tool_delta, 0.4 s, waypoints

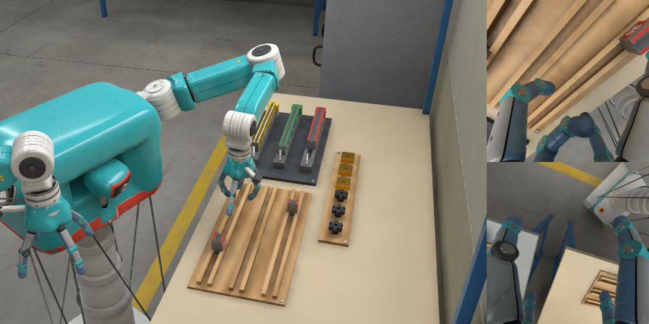R -354 726 769, 0 100 0, 64 1 77, 126, tips 0 -73 123, 72 0 123, 0 72 123, -72 0 123. L -15 908 1179, -1 100 1, -24 0 -97, 72, tips 0 102 102, 29 0 123, 0 17 79, -30 0 124. Base. Camera 1871, 0 56 83, 100 0 0

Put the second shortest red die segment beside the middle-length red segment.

R500500500 L484590503500500500500t500500500i500500500m500500500r501500501 B500500500
